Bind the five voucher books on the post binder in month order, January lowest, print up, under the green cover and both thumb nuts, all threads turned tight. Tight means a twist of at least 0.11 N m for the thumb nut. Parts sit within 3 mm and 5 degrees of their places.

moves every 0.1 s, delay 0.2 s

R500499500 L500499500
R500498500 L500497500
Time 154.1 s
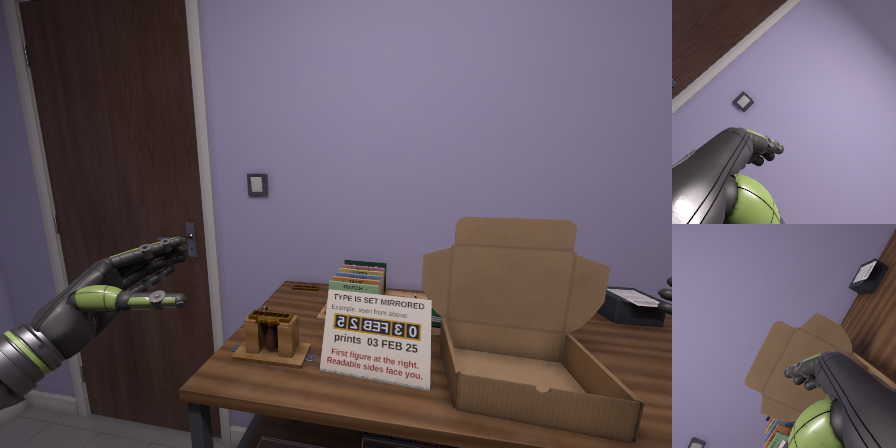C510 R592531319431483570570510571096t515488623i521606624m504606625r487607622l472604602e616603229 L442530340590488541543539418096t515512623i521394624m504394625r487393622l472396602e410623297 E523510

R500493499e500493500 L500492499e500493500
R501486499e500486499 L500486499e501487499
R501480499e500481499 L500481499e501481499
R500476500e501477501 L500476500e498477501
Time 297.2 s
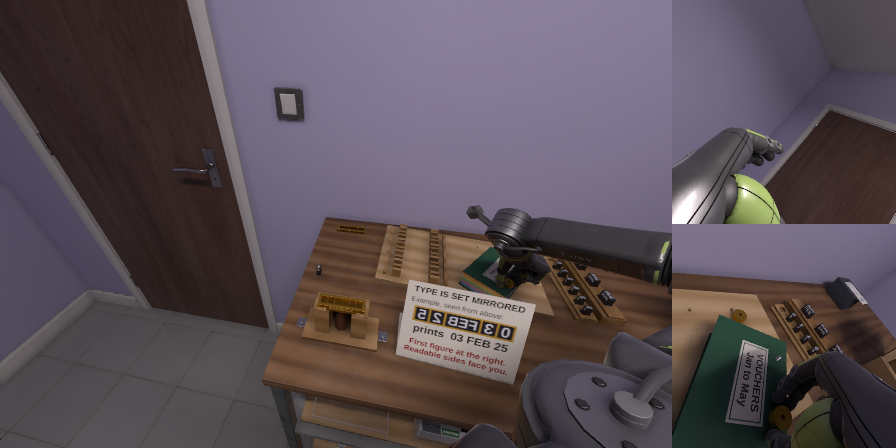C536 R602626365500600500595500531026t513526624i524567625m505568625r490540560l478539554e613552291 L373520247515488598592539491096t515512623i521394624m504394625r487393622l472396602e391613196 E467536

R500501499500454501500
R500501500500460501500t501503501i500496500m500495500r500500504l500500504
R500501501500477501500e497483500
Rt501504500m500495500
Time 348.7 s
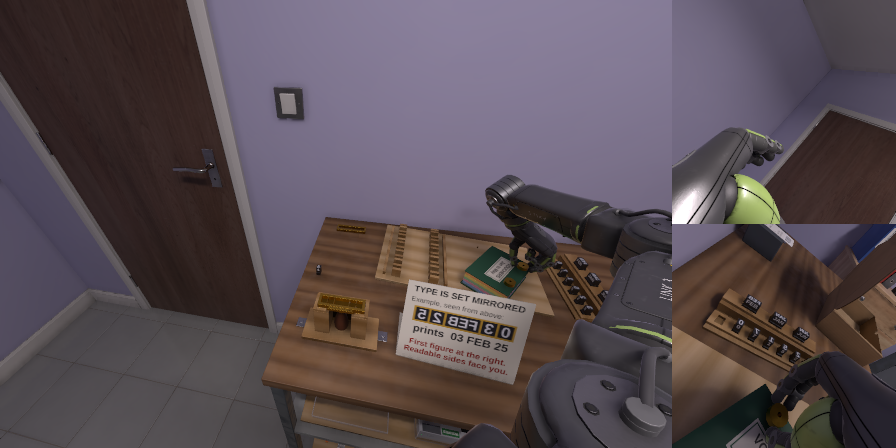C536 R619624378500600500592500460023t515528624i524566625m506567625r491540558l478540553e602559312 L373520247515488598592539491096t515512623i521394624m504394625r487393622l472396602e391613196 E467536

R499499499500446501500r500500502l500500502e521491457
R499499498500446501500r500500502l501499502
R499499499500451501500r500500502l501500502
R500500499500458501500r500500502l500500502
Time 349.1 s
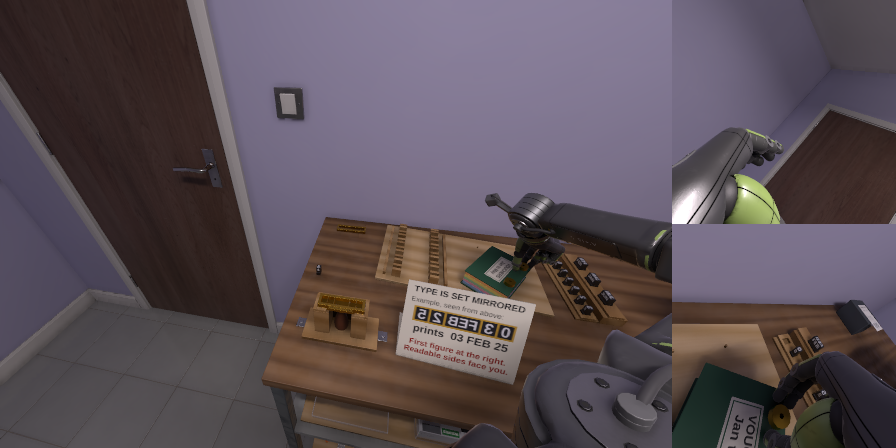C536 R619624378500600500588500548029t515525624i524568625m507569625r490540562l478539556e612555294 L373520247515488598592539491096t515512623i521394624m504394625r487393622l472396602e391613196 E467536

R500500499500463501500e502486489
R500499499500473501500r500500502
R500498500501487500500r500501501e499492501
hold
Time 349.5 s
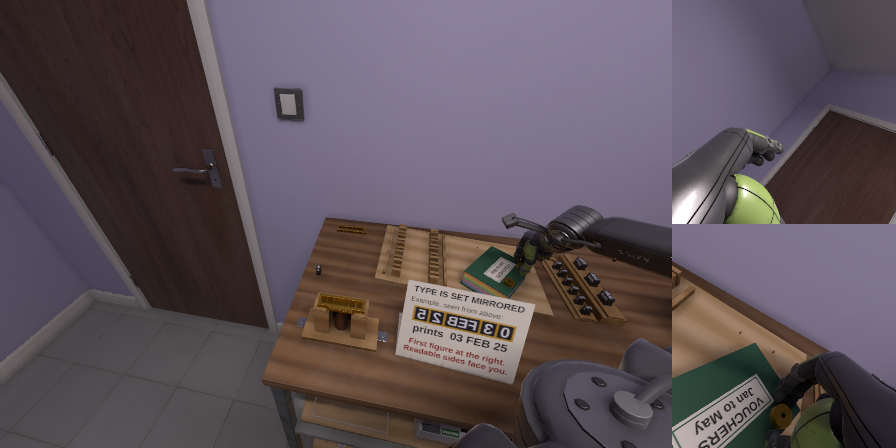C536 R618625378500600499538501592029t515525624i524568625m507569625r490540565l478539559e615550285 L373520247515488598592539491096t515512623i521394624m504394625r487393622l472396602e391614197 E467536

hold
R500499500
R501499500500501500500t500504500i500496500m500496500
R501499500
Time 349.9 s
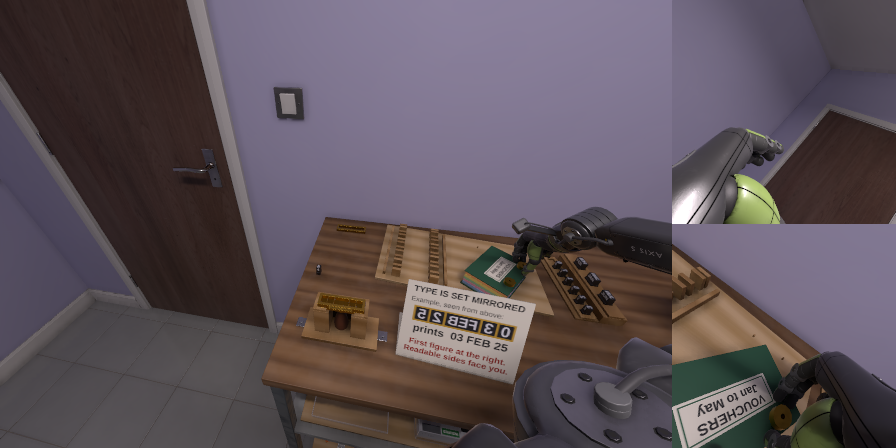C536 R619624378500600500527500596029t515525624i524568625m507569625r490540566l478539559e615547284 L373520247515488598592539491096t515512623i521394624m504394625r487393622l472396602e391613196 E467536

R501499500500501500500t500504500m500496500
R500499500500502500500t500504500i500496500m500496500
R499499499499510500500t500502500i500499500m500499500e501506499
R499499500499523499500t501515495i499494498m499494497r500500498l501501499e501514502
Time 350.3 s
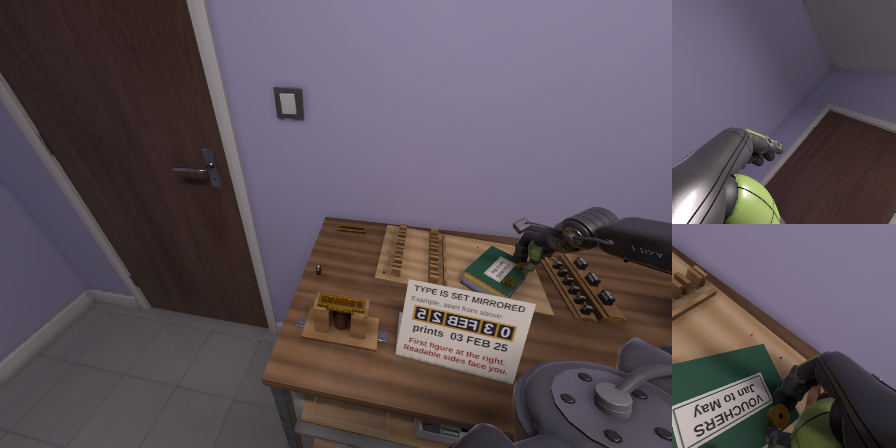C536 R619624378500600500529500596022t515528624i524565625m507565625r490540566l478539559e615547285 L373520247515488598592539491096t515512623i521394624m504394625r487393622l472396602e391613196 E467536

R500498501500532499500t503526490i498488496m499488494r500500497l501501497e500517505
R500498501501539499500t504530487i498486495m499485493
R500497501501548499500t504532486i498486495m499484493r500500497e492511527
R499497501500553499500r500500497l500500498
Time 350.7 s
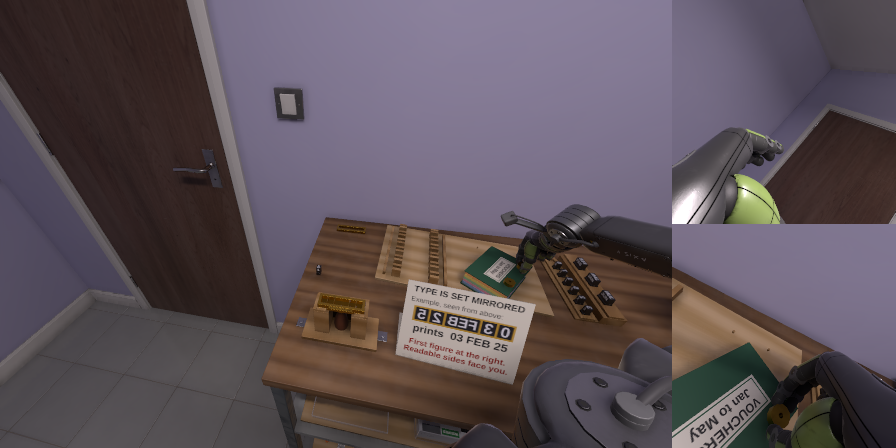C536 R619625378500600499556501583017t515531624i524562624m506563624r490541564l479540558e615553286 L373520247515488598592539491096t515512623i521394624m504394625r487393622l472396602e391613196 E467536

R500497501500554499500i497485495m500483493l500500498
R499497500500554499500t503529488i497486495m501485494r500500497l500500498
R499497499500554499500t503526490i498487496m501488495l500501498
R499497498500553500500t503522491i498490496m500489495r500501497l500501498
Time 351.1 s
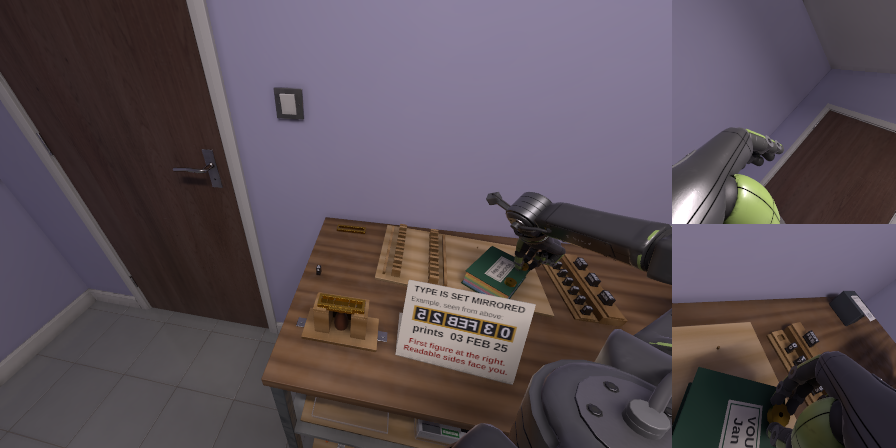C536 R619625378500600500598500522015t515532623i524562625m505562624r490540561l479540555e609556300 L373520247515488598592539491096t515512623i521394624m504394625r487393622l472396602e391613196 E467536

R499497498500551500500t503518493i498492497m499491496l500501498
R499497499500541499500t502511497i498495499m500495498r500500499l500500499
R498497499500520499500t500502500i500499500m500499500r500499501l500499501
R499497498500496500500t500498500i500501500m501501500
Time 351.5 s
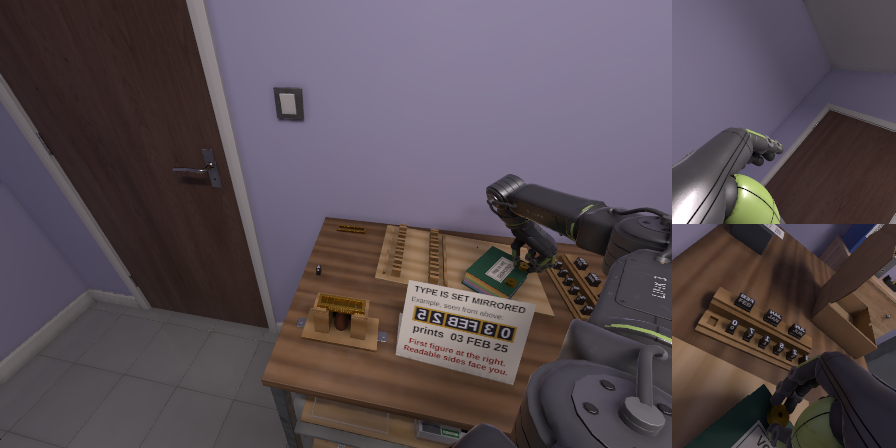C536 R619625378500600500583500445015t514532624i524562625m506563625r491541558l479541553e597560317 L373520247515488598592539491096t515512623i521394624m504394625r487393622l472396602e391613196 E467536

R499497498500472501500t500496500i500503500m500503500
R500498498500456501500t500494500i500504500m500504500r500500502l500500501
R500499499500450500500t500494500i499505499m500504499r500500503l500500503
R500499499500448500500t500497501i499502500m500502500r500500504e528492460
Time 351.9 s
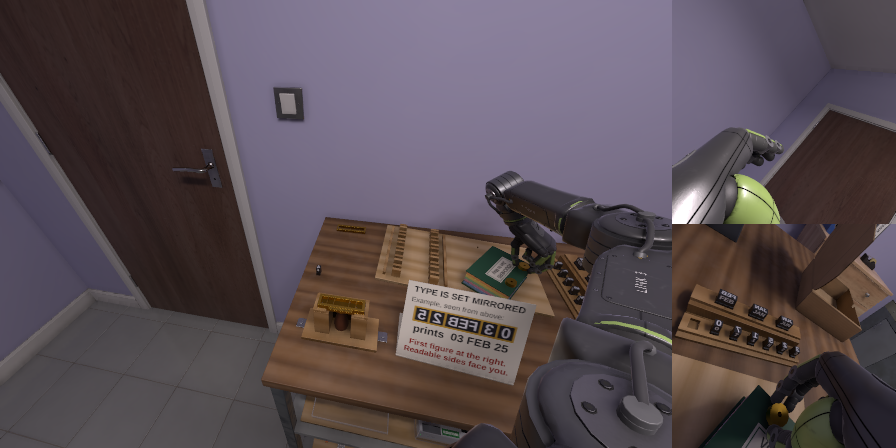C536 R619624378500600500584500446021t515530624i524565625m506566626r491540559l478540553e597560317 L373520247515488598592539491096t515512623i521394624m504394625r487393622l472396602e391613196 E467536

R499499499500447501500t500499500r500500504l500500503
R499499499500446501500r499501503e523494457
R499498499500446501500r500500502l500500502
R499499499500448501500r500500502e514497463
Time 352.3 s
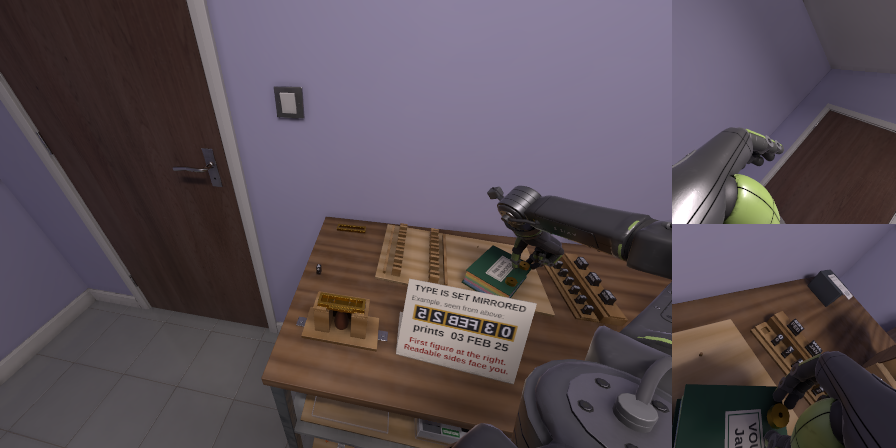C536 R619624378500600500598500521029t514525624i524569625m506569625r491540563l478540556e609556300 L373520247515488598592539491096t515512623i521394624m504394625r487393622l472396602e390613196 E467536

R500500499500455501500e508493474
R499501499500461501500l501499502e503485487
R500500500500468501500t501504500i500495500m500495500e500482494
R500498501501482501500
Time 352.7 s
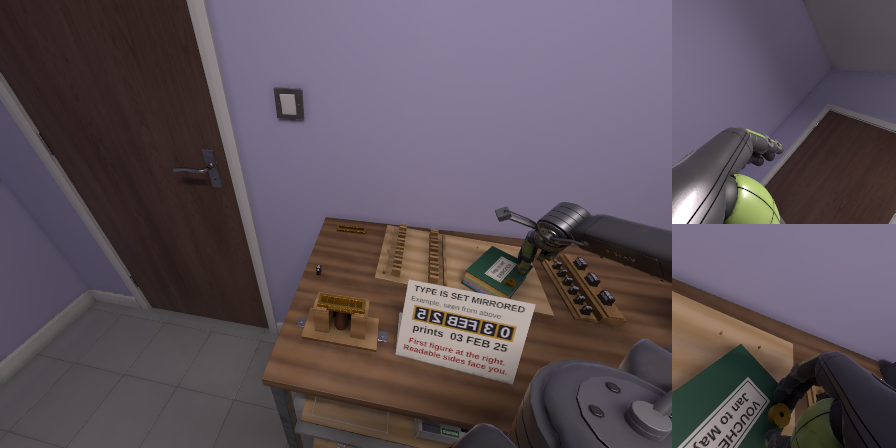C536 R619625378500600499555500583029t514525624i523568625m506569625r490540566l478540558e615554286 L373520247515488598592539491096t515512623i521394624m504394625r487393622l472396602e391614197 E467536

Ri500495500m500494500
R500498499500501500500t500503501i500496500m500500499
R499499499500506500500t500503500m500501499
R499499499500518500500t500499500i500499500m500498499e500506503
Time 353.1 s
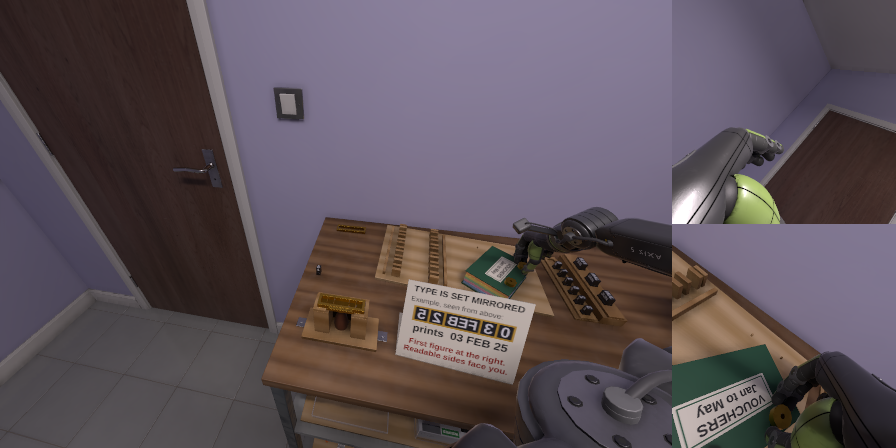C536 R619624378500600500528500596022t515528624i524564626m506566626r490540566l479539560e615549284 L373520247515488598592539491096t515512623i521394624m504394625r487393622l472396602e391613196 E467536

R499498500500531499500t501513496i499492497m500490497r500500499l500500498e500517506
R500498500500539499500t502522492i498487495m499485495r500500497
R500498500500546499500t502523491i498487495m499485494l501500497e493512524
R500498500500551499500i498490497m499487495r500500497
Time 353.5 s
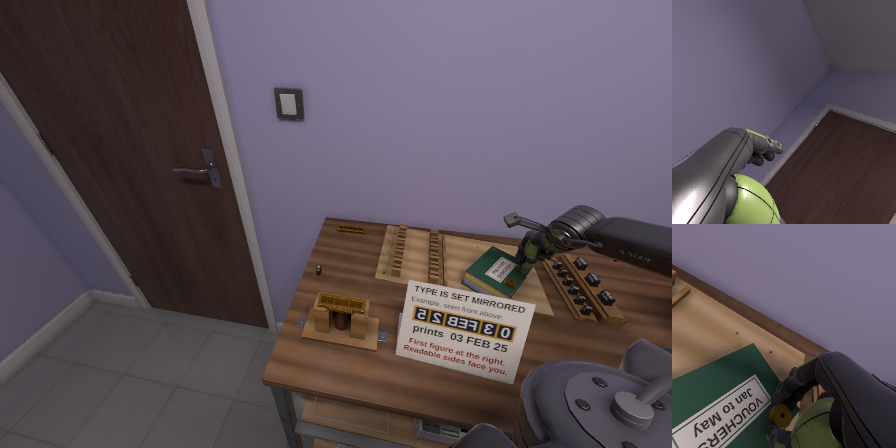C536 R619624378499600500546500589020t515530624i524563626m506566625r490540566l479539560e615553285 L373520247515488598592539491096t515512623i521394624m504394625r487393622l472396602e391614196 E467536

R499497500501553499500t502523491i498490496m500487494r500500497l501501497
R499497500500554499500t502522491
R499497500500554499500t502520493i498490497m500487495r500500497l500500498
R498497499500554499500t502518493i499492497m500488495r499500497l500500498
